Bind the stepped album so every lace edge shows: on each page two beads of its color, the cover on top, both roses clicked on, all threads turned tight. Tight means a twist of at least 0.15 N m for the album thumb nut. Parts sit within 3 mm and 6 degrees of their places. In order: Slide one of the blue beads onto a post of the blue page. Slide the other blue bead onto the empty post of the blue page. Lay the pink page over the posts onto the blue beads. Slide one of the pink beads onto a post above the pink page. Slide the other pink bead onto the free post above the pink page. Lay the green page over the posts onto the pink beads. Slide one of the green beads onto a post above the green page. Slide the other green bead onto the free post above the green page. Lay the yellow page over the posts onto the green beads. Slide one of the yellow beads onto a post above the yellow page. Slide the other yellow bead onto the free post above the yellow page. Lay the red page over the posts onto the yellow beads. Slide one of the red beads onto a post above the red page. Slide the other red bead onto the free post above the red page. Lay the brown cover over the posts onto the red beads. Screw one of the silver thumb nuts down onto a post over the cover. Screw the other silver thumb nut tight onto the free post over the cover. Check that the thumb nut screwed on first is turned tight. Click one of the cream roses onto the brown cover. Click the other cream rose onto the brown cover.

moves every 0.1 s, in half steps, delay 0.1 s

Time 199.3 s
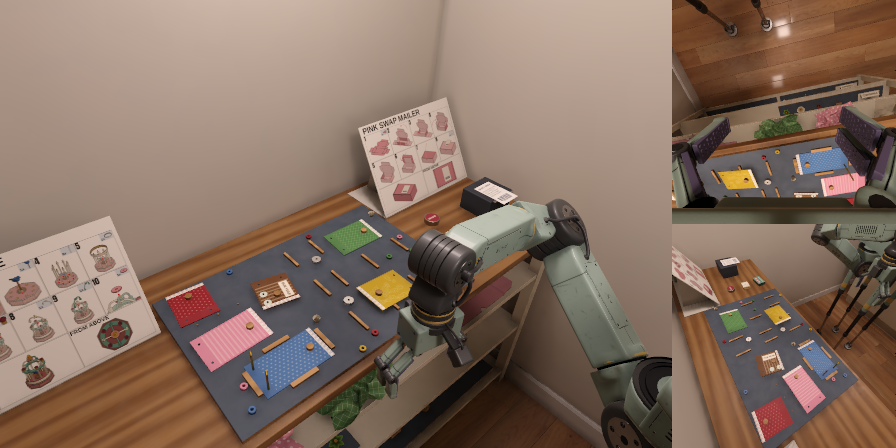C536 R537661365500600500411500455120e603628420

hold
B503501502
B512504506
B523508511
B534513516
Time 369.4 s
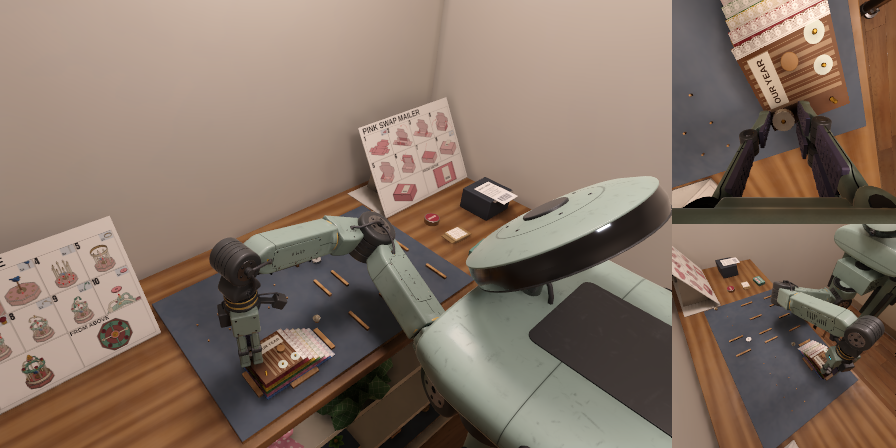C536 R456694401500600500534500406032e520663458

hold
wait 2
R500500500500500500489
hold
hold
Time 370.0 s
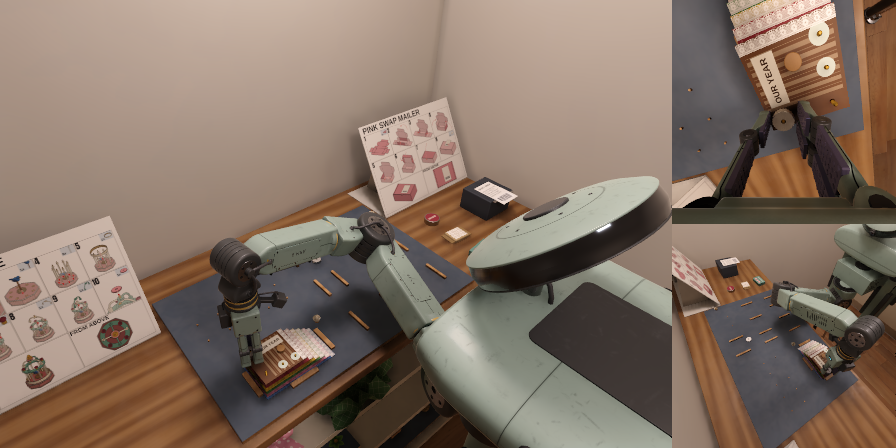C536 R456694401500600500534500406032e520663458

hold
R500500500499502499500
R500500500499534499500
R500500500500576500496e518464495
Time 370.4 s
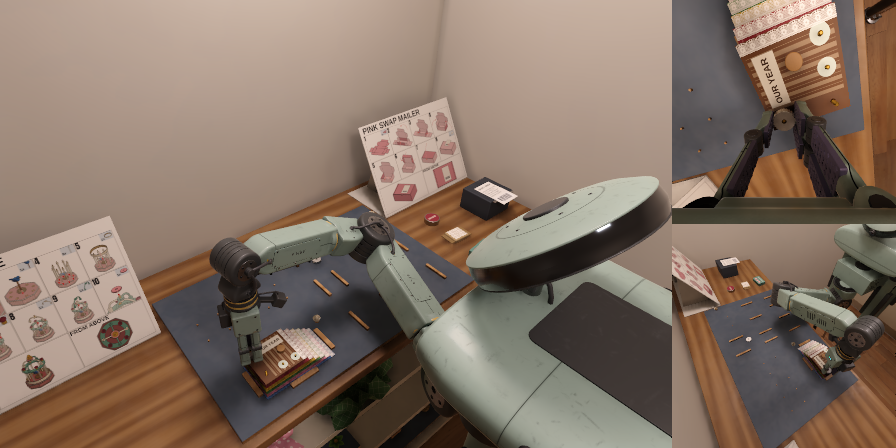C536 R456694402500600500534500406024e520663458

R501500499500598500500
R501500499500602500500
R500500500500602500500
R500500500500604500500e517466491
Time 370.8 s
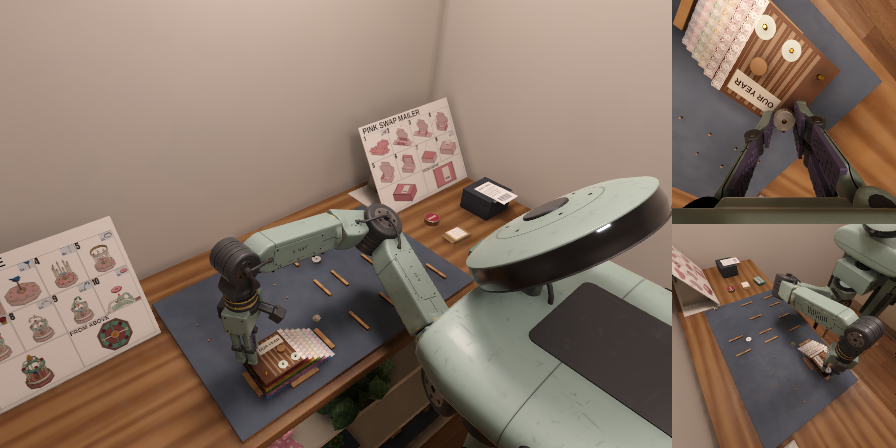C536 R456694402500600500460500408024e526653456

R499500499500604500500e508482494
R499500499500604500500e499500499
R499500499500604500500e500502500
R499500499499602501500e497506503
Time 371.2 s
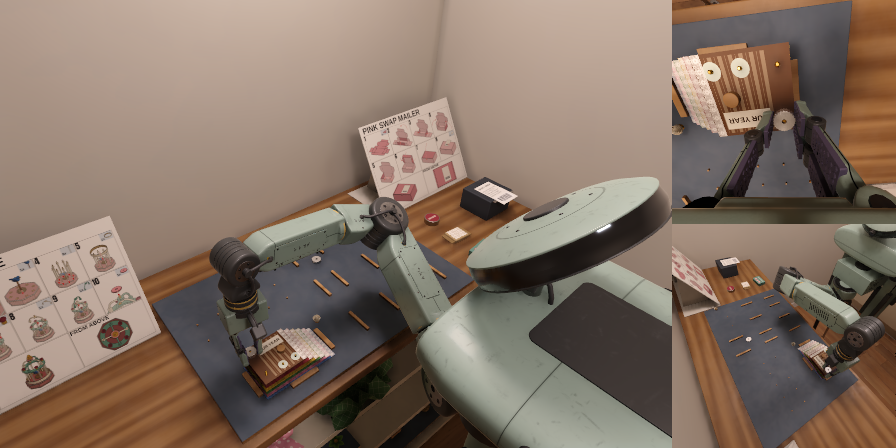C536 R456694402500600500407501463024e527651455

R499500499499602501500e503498500
R499500499500602500500e500500500
R499500499500604500500e499504501
R499500499500604500500e499502501
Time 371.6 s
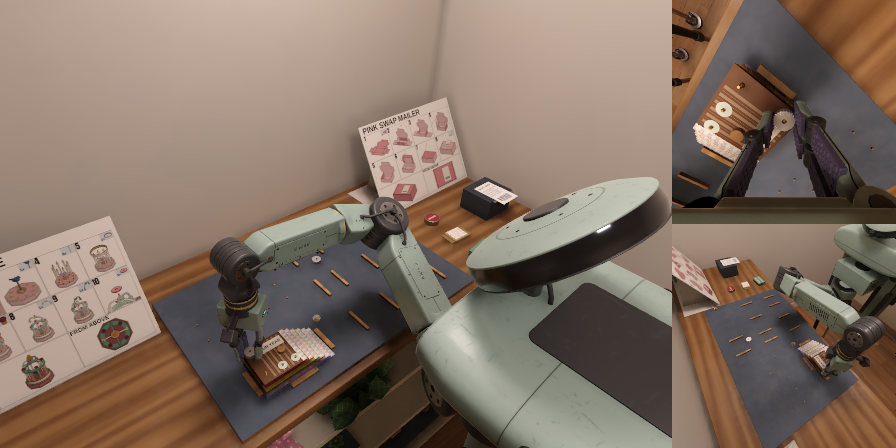C536 R456694402500600500404500529024e527651455

R499500499500604503500e497506503
R499500499501602501500e501500501
R499500499500604500500e500500500
R499500499499604501500e501498499
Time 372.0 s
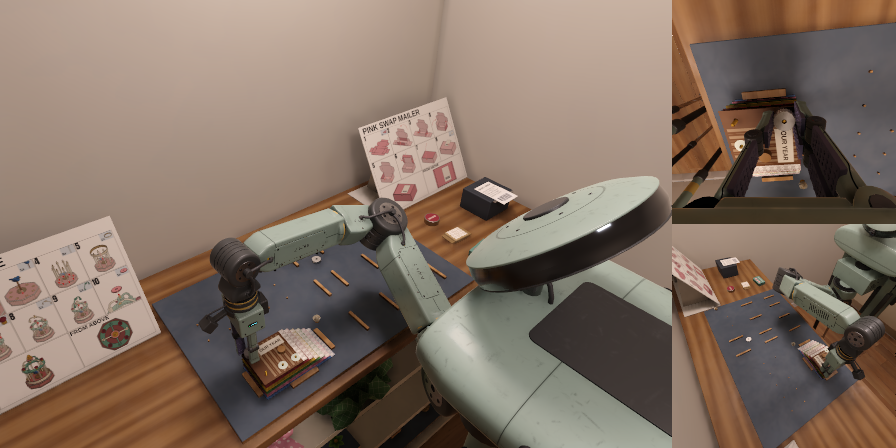C536 R456694402500600500462500593024e526651455

R500500500499602501500e500506503
R500500500500604500500e499504501
R500500500500604500500e499500499
R500500500500604500500e501496499
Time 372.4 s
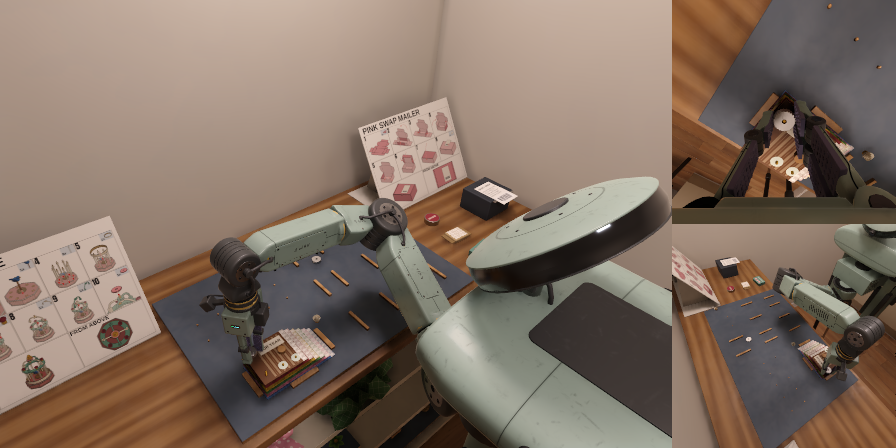C536 R456694402500600500538500592024e527652455

R500500500500602500500e501496499
R500500500500604500500e499504501
R500500500500604500500e501498499
R500500500500604500500e500498500
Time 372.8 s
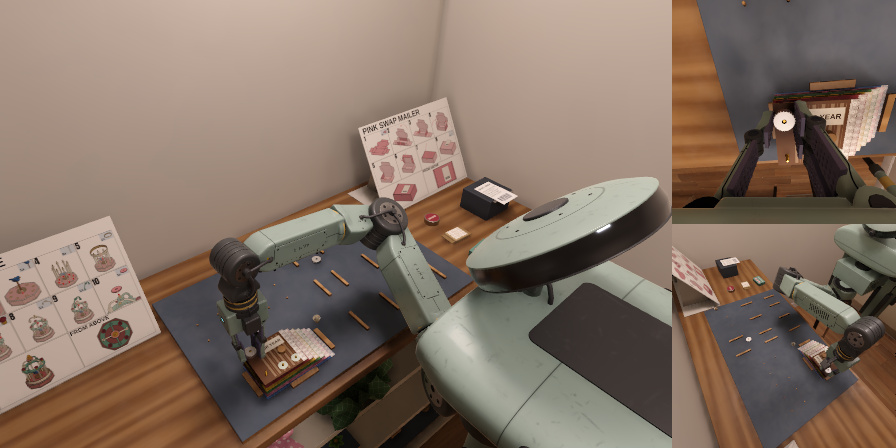C536 R456694402500600500587500549024e526652455

R500500500500606500500e504492498
R500500500500600500500
R500500500500570500500
R500500500500526500500
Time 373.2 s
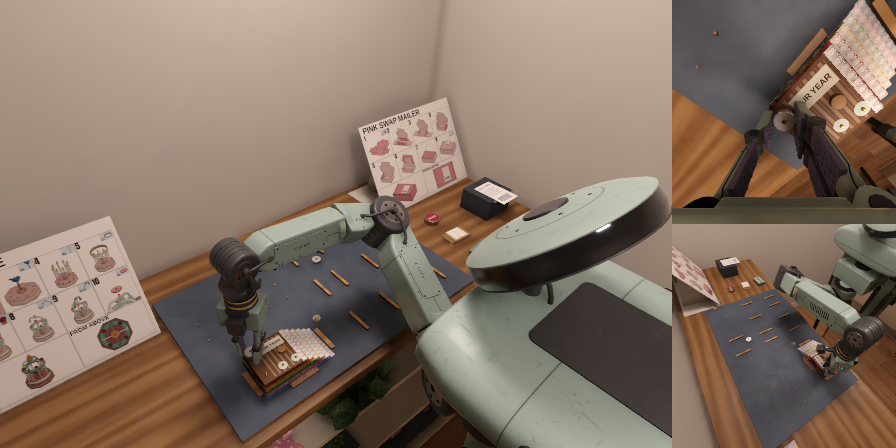C536 R456694402500600500595500467024e529647454

R500500500500506500500
hold
R500500500500500500510
R500500500500500500508
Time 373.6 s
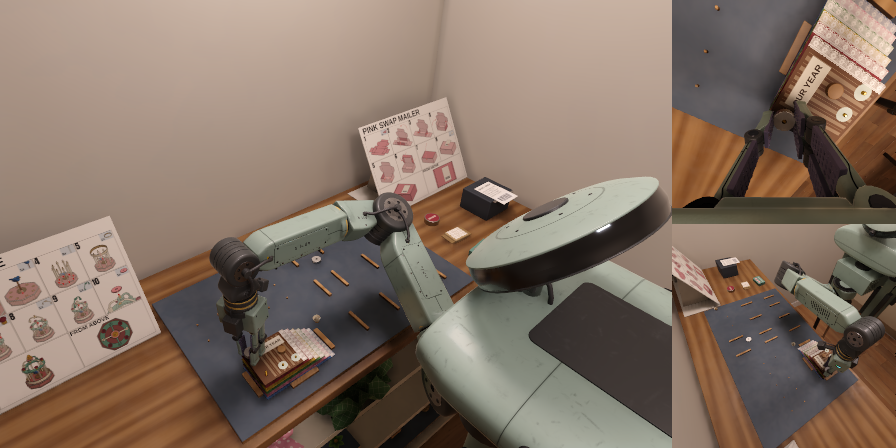C536 R456694402500600500593500462024e529647454

hold
hold
R500502500500498500500
R500502500500464500500
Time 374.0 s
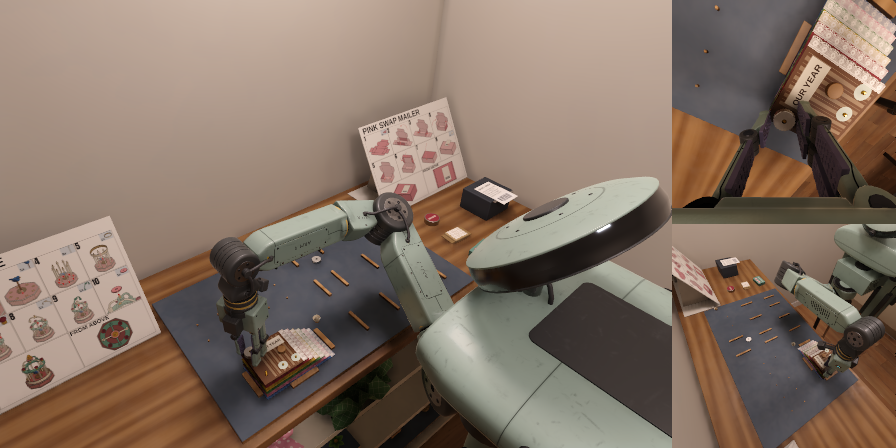C536 R456694402500600500593500462032e529647454

R500502500500422500500e481540515
R500502500500402500500
R500502500500396500500
R500502500500394500500
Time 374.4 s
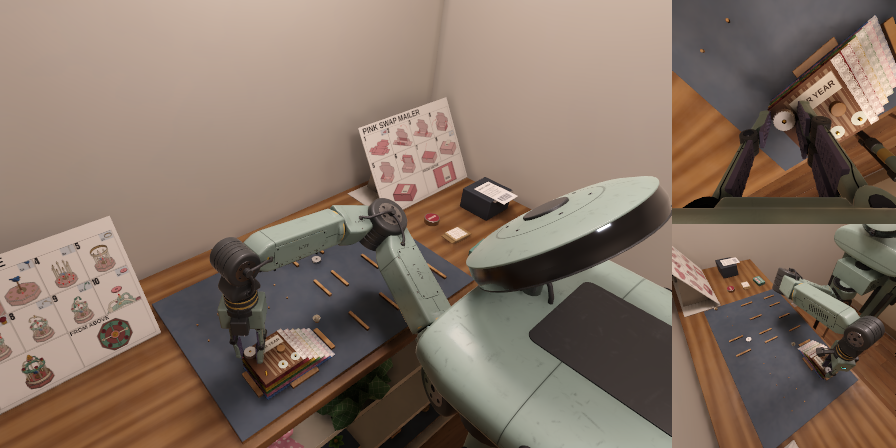C536 R456694402500600500600500509032e526653456

R499502499500396500500
R500502500500396500500e490518502
R500502500500394500500e500502500
R499502501500392500500e501496499
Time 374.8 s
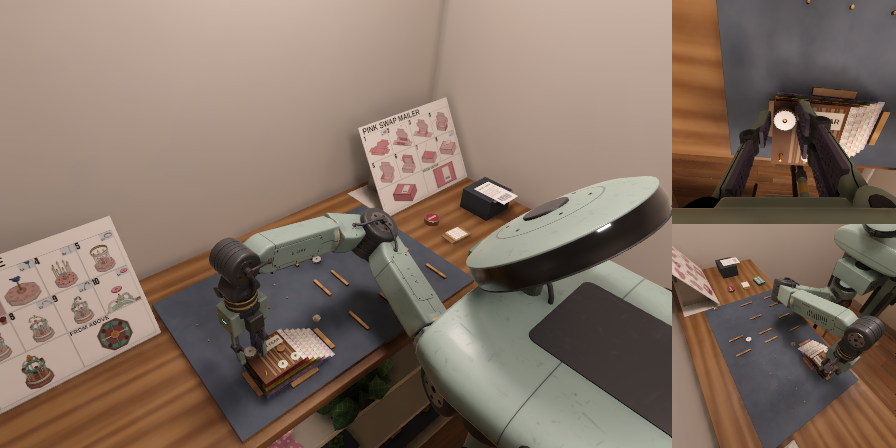C536 R456694401500600500564500577032e522660457

R499502501500392500500e500500500
R500502500500394500500e500500500
R501502499500396500500e503496500
R500502500500394500500e500500500
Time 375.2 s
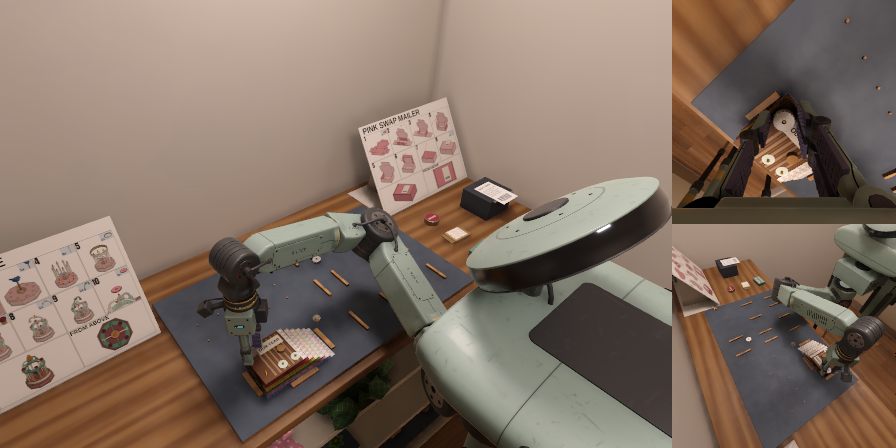C536 R456694402500600500479500598032e522659457

R500502500500394500500e501500501
R500502500500394500500e499506501
R500502500500394500500e501500501
R500502500500396500500e499504501
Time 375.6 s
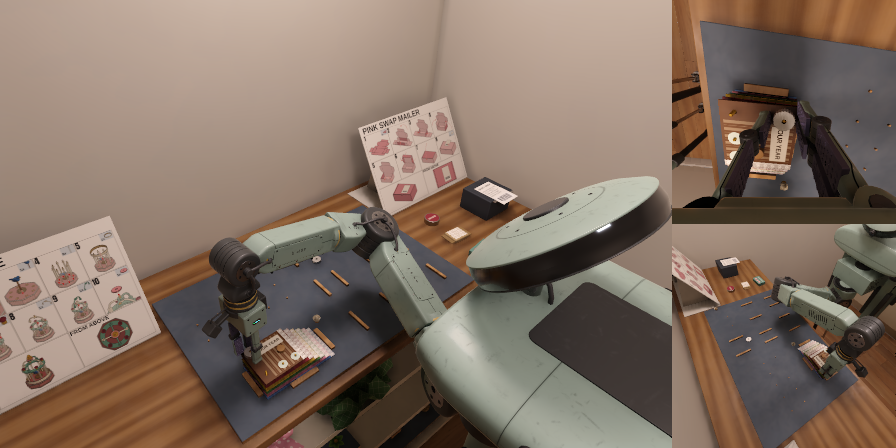C536 R456694402500600500421500561032e522660457

R500502500500394500500e500500500
R499502499500394500500e497506500
R499502499500394500500e500500500
R500502500500394500500e500500500
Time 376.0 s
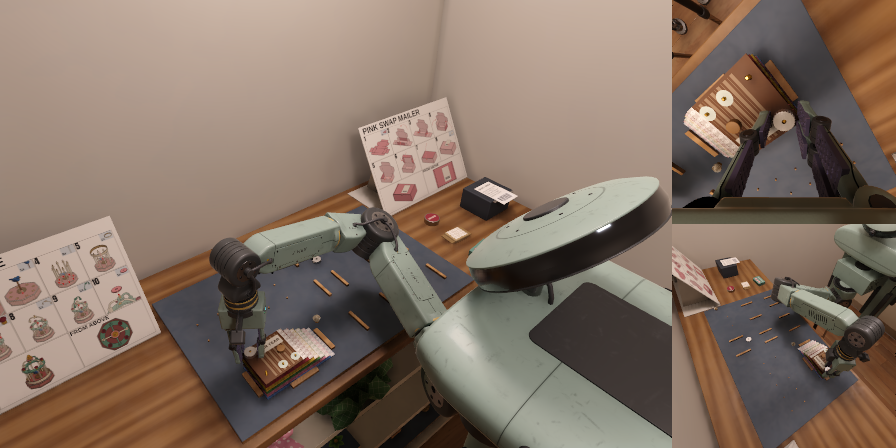C536 R456694402500600500401500487032e522660457

R500502503500394500500e506494500
R499502501500394500500e499506501
R499502501500396500500e503496500
R500502500500428500500
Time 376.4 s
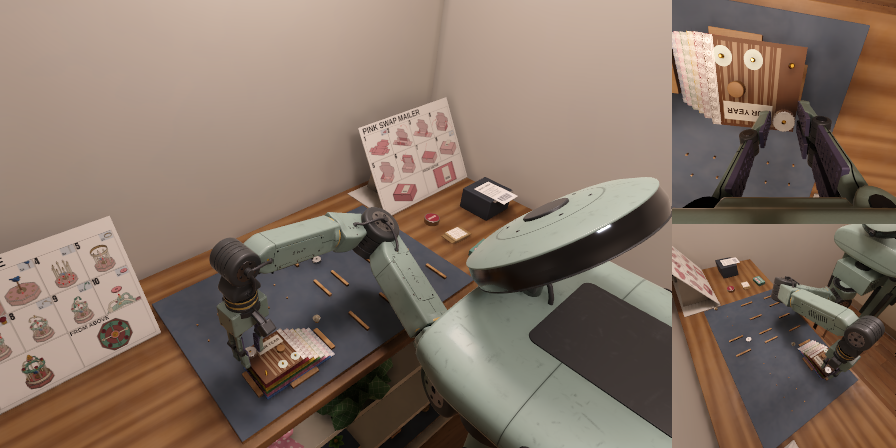C536 R456694402500600500439500420032e522660457

R500502500500470500500
hold
hold
R499502501500502500490
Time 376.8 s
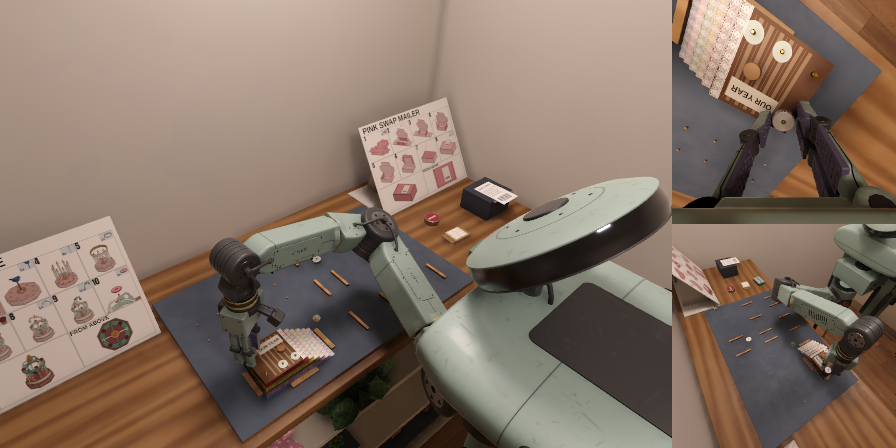C536 R456694402500600500468500405032e522660457

R499502501500502500490
R500502500500500500490
R500502500500500500490
R500502497500500500490
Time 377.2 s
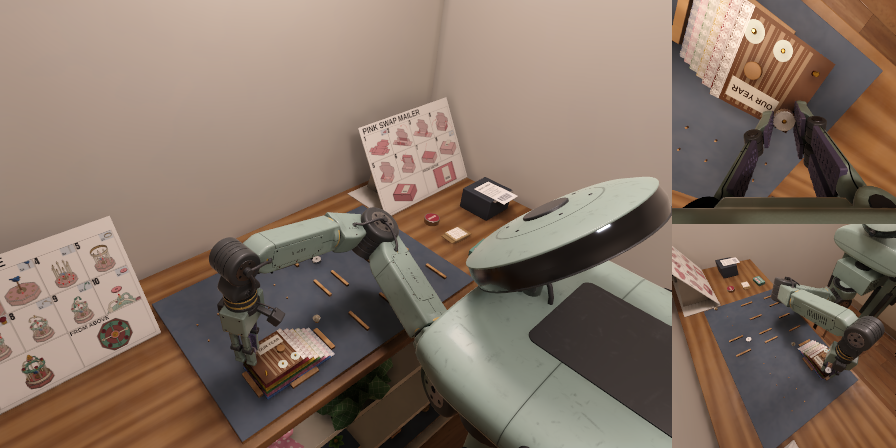C536 R456694402500600500468500405024e522660457

R499502499500502500490
R499502499500502500490
hold
hold
hold
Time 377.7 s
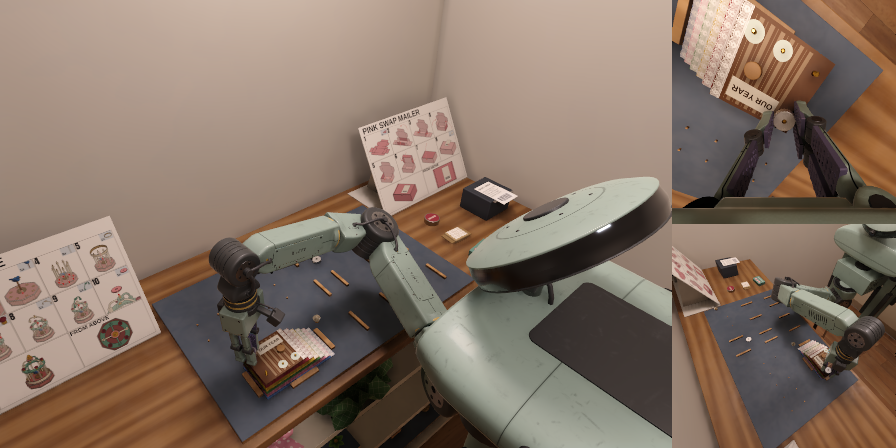C536 R456694402500600500468500405024e522659457

R500500497499502501500
R500500497499536501500
R500500497499578501500
R499500499500602500500e525454490
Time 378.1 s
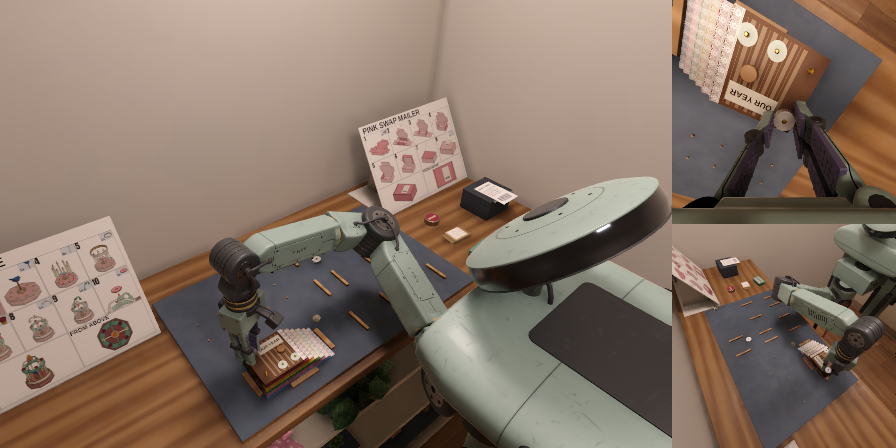C536 R456694402500600500451500413023e523658457

R499502499500606500500e519462491
R499500499499606501500e510484495
R499500499499604501500e507492498
R499500499500582500500e499504501
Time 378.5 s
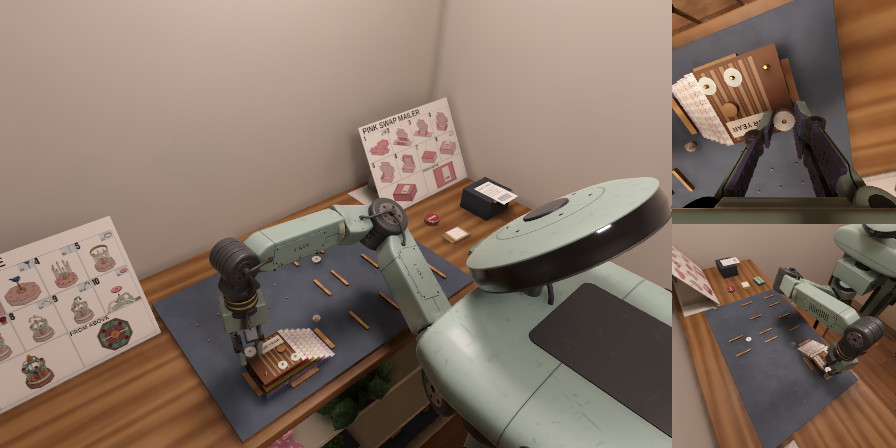C536 R456694402500600500404500472023e526652455

R499500499500558500500
R499500499499540501500
R499500499500536503500
R499500499500536500500e499504501
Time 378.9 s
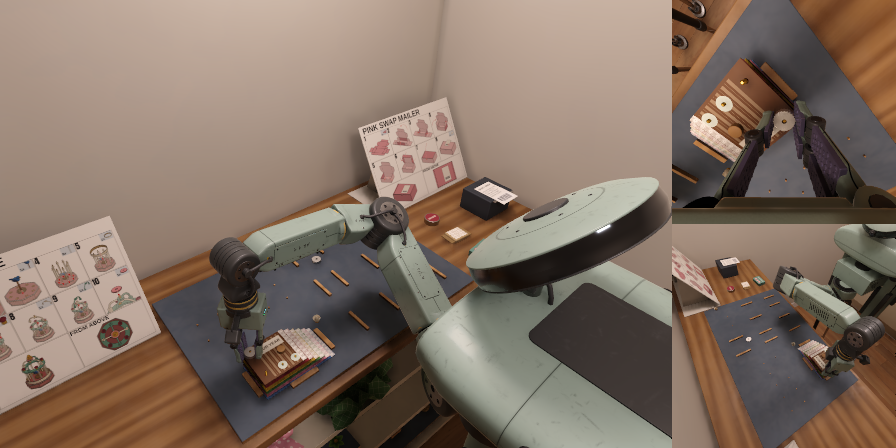C536 R456694402500600500401500513023e527651455

R499500499500538500500e490520508
R499500499499560501500
R499500499499586501500e500504503
R499500499501578501500
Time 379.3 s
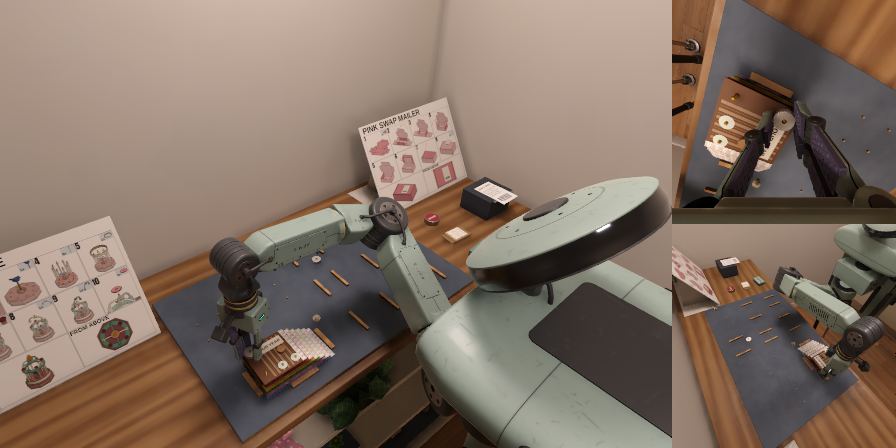C536 R456694402500600500413500549023e527651455

R499500499500554500500
R499500499500540500500e500500500
R500500500500538500500e492520506
R500500500499536501500
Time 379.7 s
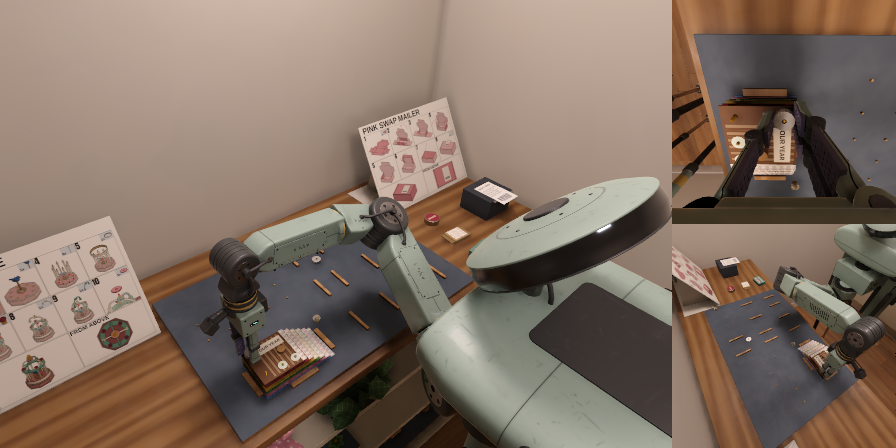C536 R456694402501600500442500581023e526652455

R499500499500538503500
R499500499500560500500e503490497
R499500499500586500500e500498500
R500500500500602500500e497506503
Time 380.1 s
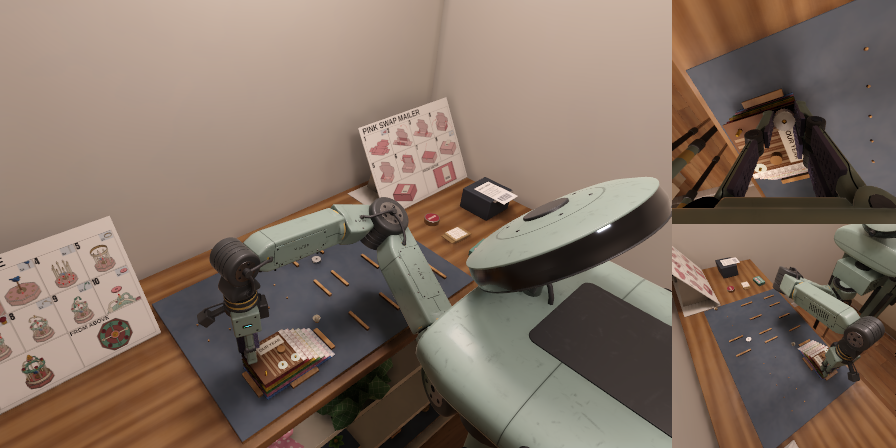C536 R456694402500600500484500599023e527651455

R500500500500602500500e501498499
R500500500500582500500e501498499
R500500500500556500500e494510503
R500500500500540500500
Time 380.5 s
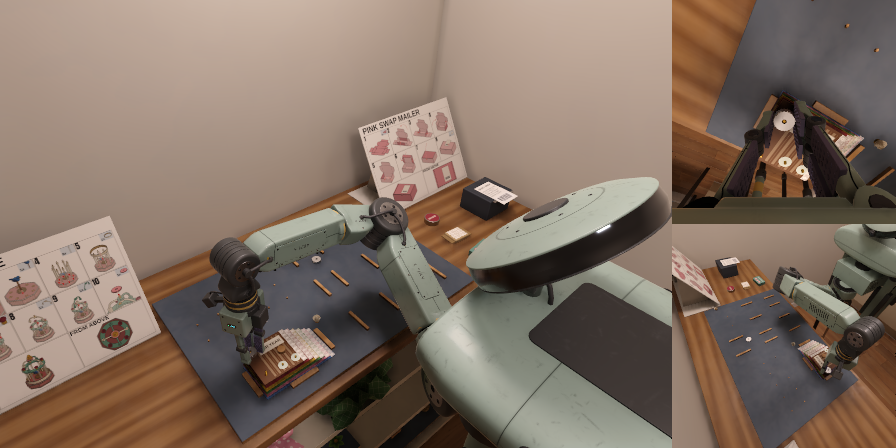C536 R456694402500600500539500592023e527651455

R500500500500536500500
R500500500500534500500e506490497
R500500500500536500500
R500500500500558500500e497504500
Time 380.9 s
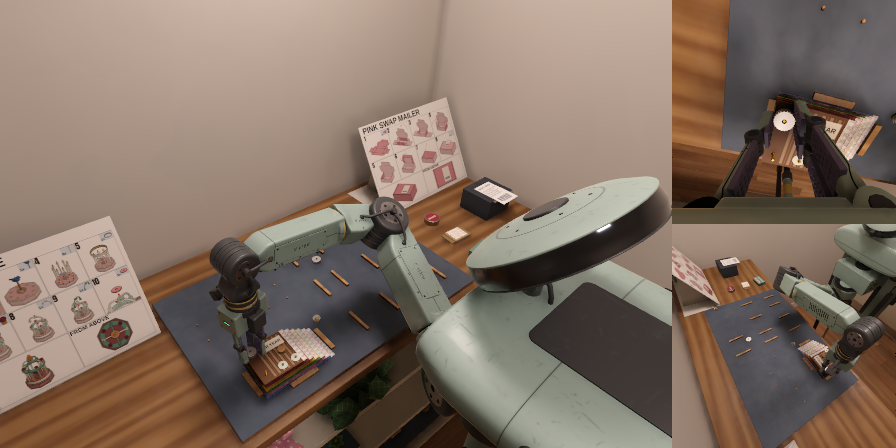C536 R456694402500600500562500578023e527651455

R500500500500588500500e494510503
R499502499500602500500e499504501
R500500500501604501500e499504501
R500500500500580500500e497508503
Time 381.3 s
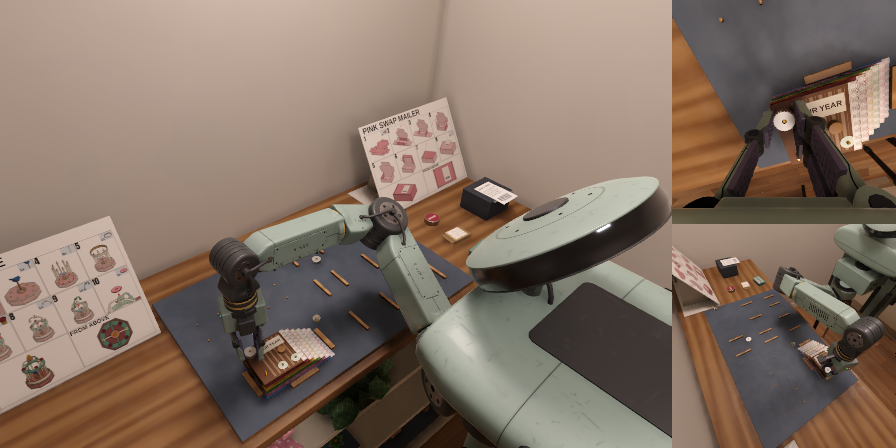C536 R456694402500600500597500525023e527651455

R500502500500554500500
R500500497500540500500
R500500497500536500500
R500500500500536500500
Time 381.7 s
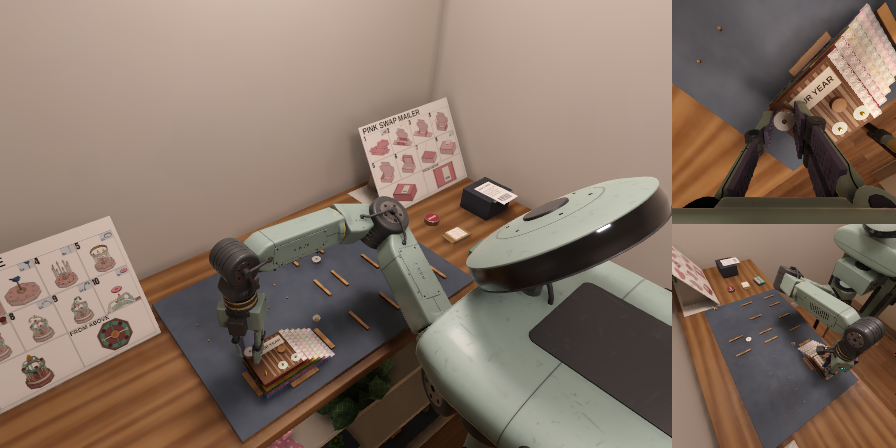C536 R456694402500600500599500485023e527650455

R500500500500534500500e507490498
R500500500500500500500
hold
hold
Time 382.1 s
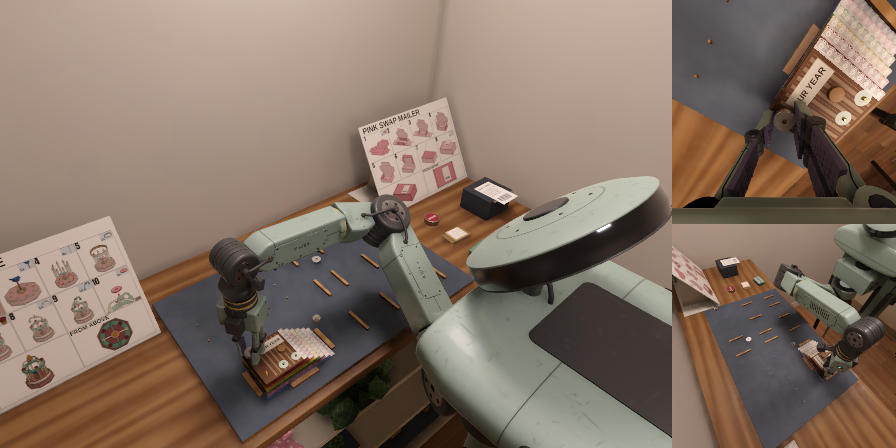C536 R456694402501600500597499474023e528649454

hold
hold
R500500500500498500510
R500500500500498500508
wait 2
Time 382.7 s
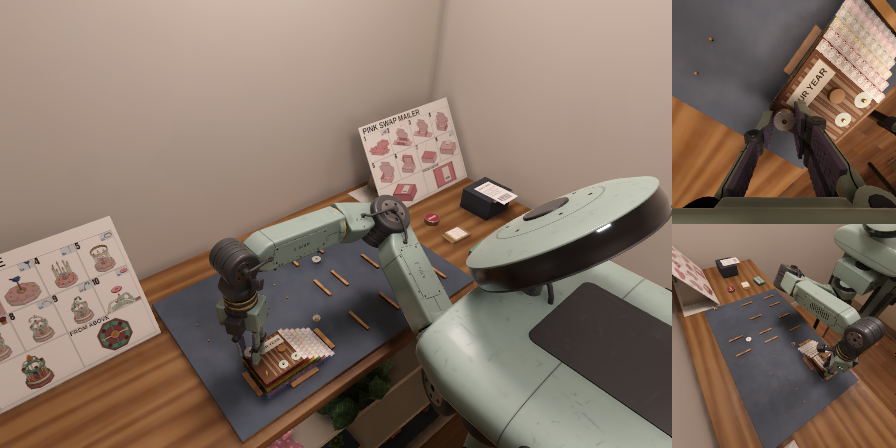C536 R456694402500600500597500475027e527649454

hold
R503500500500480500500
R500500500500450500500
R500502500500430500500
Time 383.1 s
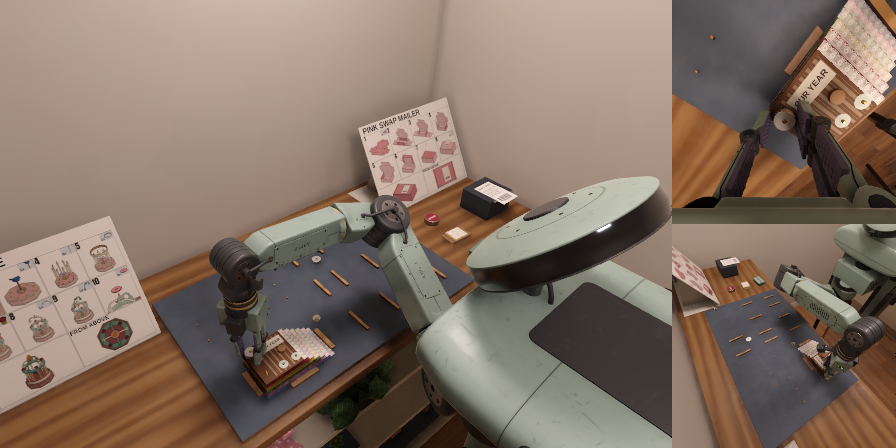C536 R456694402500600500598500481031e527650455

R500502500500428500500
R500500500500446500500
R499500501500474500500
hold
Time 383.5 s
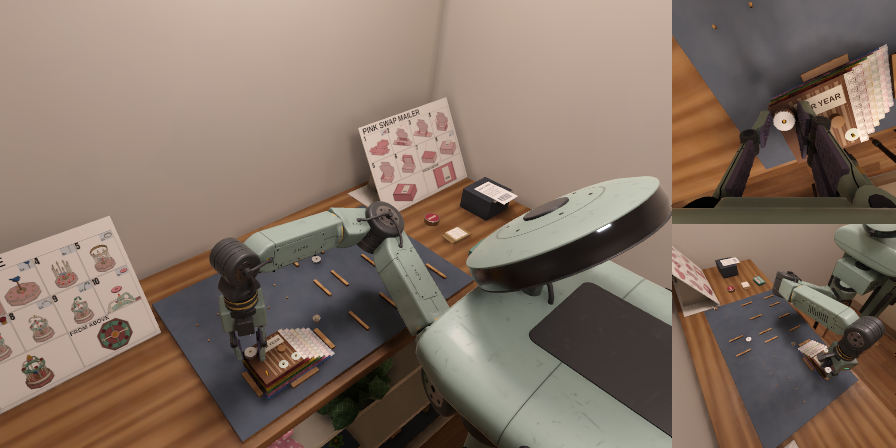C536 R456694402500600500596500529031e525655456

hold
R500502500500502500468
hold
hold
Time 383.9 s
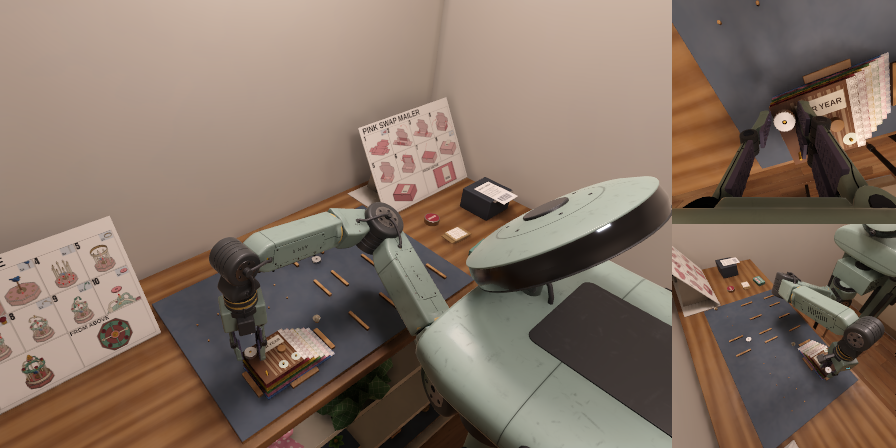C536 R456694402500600500595500531031e525655456

hold
hold
hold
hold
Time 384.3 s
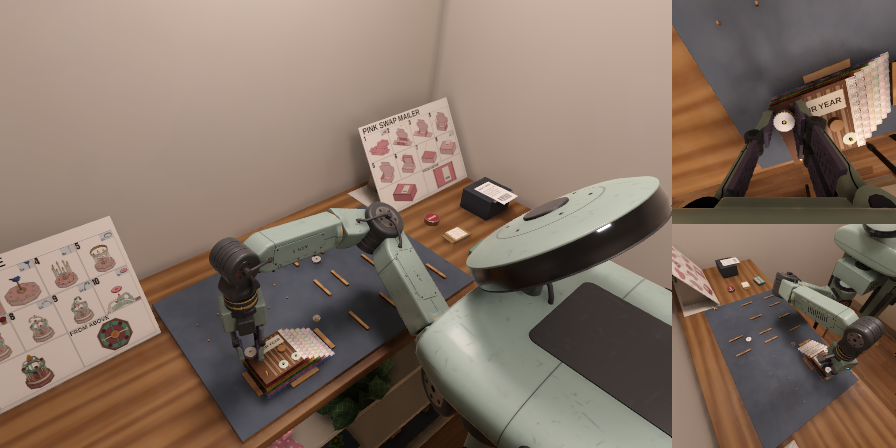C536 R456694402500600500595500531024e525655456

R499500499500518500500
R499500499500546500500
R499500499500564500500
R499500499500572500500e514472491
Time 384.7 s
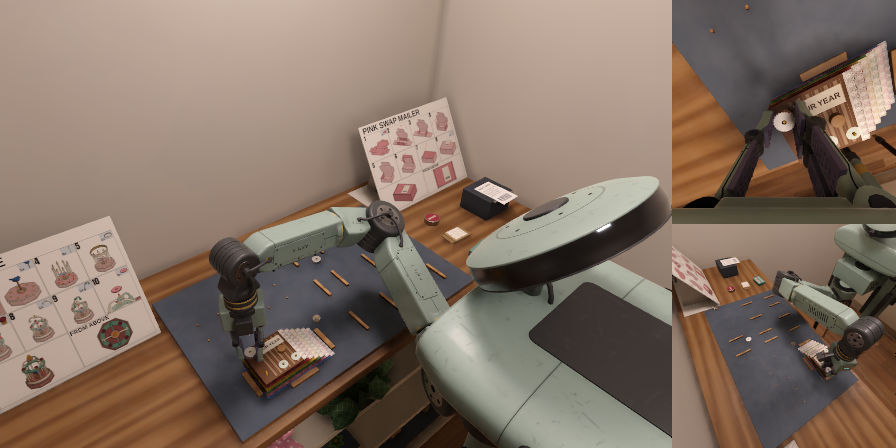C536 R456694402501600500599499516023e526653456

R499500499500552500500
R499500499500524500500
hold
hold
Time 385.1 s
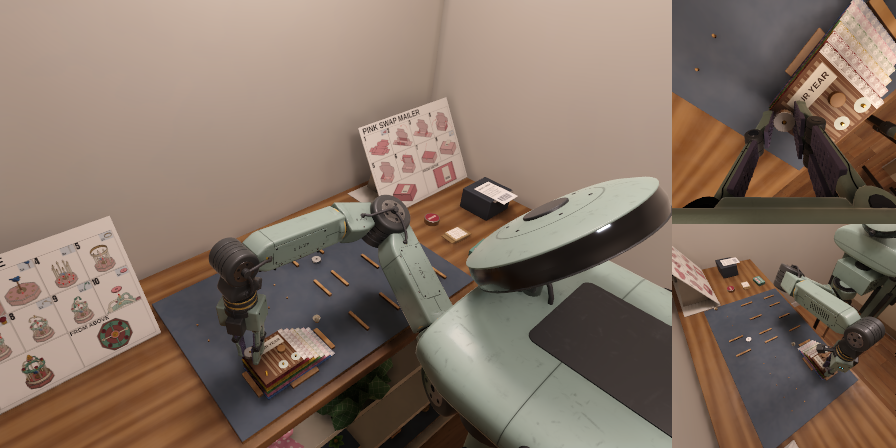C536 R456694402501600500598499479023e528649454

R499500499499500501510
hold
hold
hold
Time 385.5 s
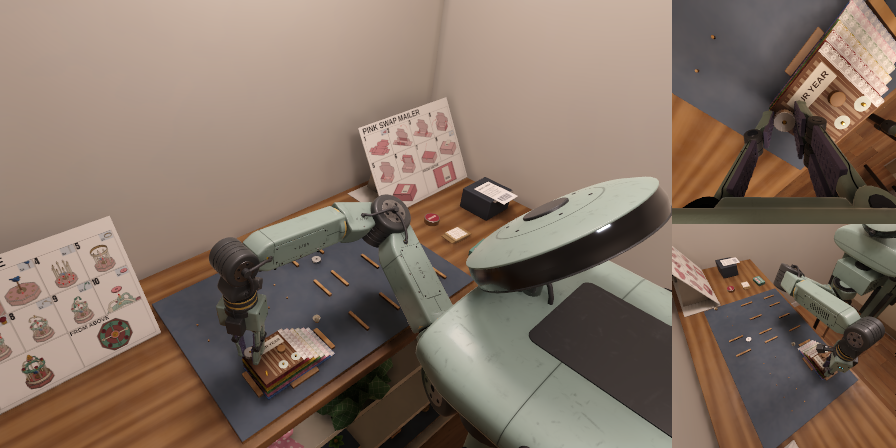C536 R456694402501600500598499478026e528649454

hold
hold
hold
hold
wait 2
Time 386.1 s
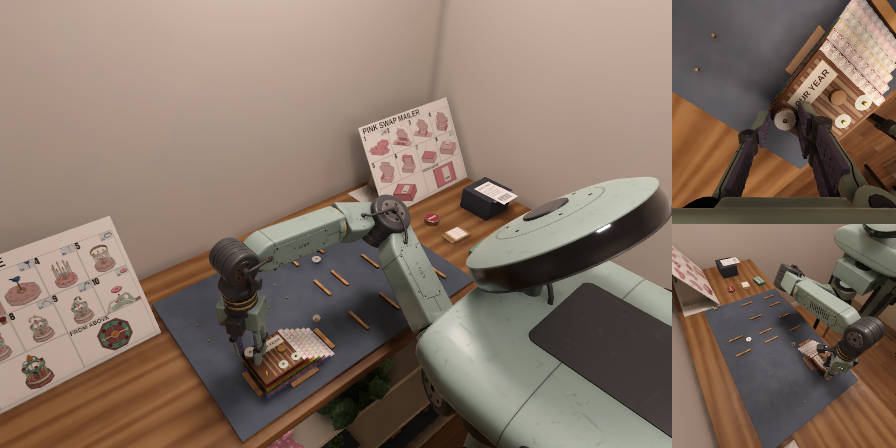C536 R456694402500600500598500478034e528649454

R501502501
hold
R500502503
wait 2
R500498500
R500484500
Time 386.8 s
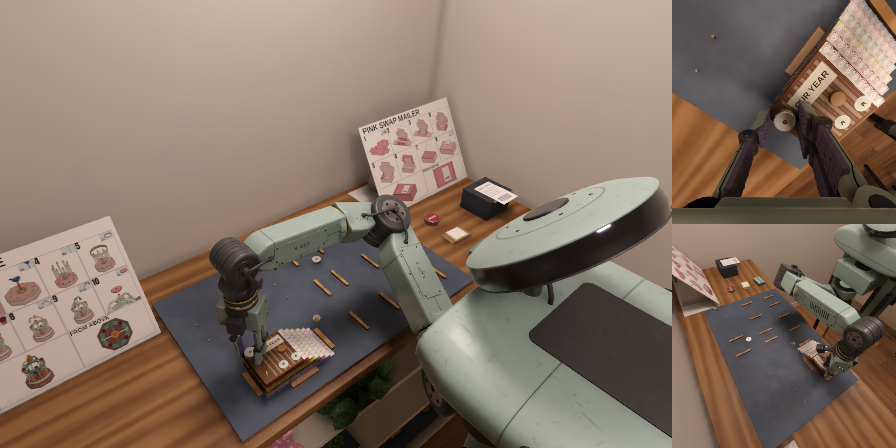C536 R456694402500600500598499478034e528649454

R502470504500498500503
R511468529500488500500
R521478560500478500500
R528492585500468500500
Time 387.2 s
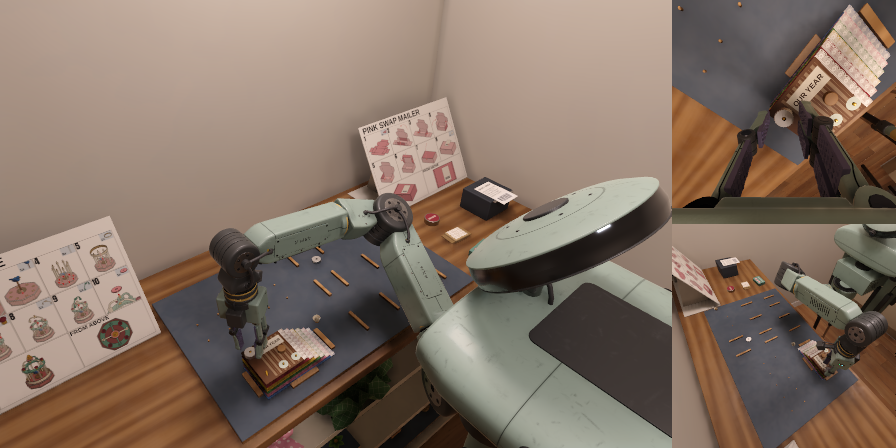C536 R457689404501600500598499482037e530648454

R531504593500464500500e550542537
R533510592500464500500e548546536
R531512591501462501500e545544530
R529514584503462500500e552522520
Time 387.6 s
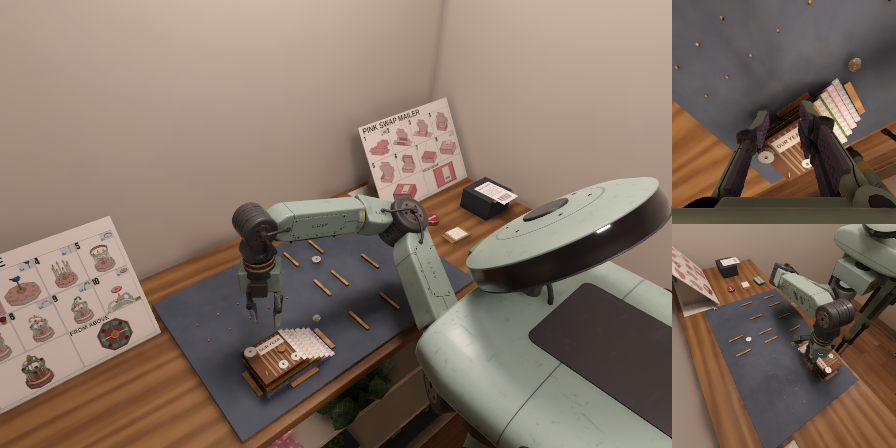C536 R464689424500600499600500507037e541656462

R528516582501464499500e557506511
R528514582501464499500e553508510
R528514582500462500500e553500505
R528514582500462500500e550504505
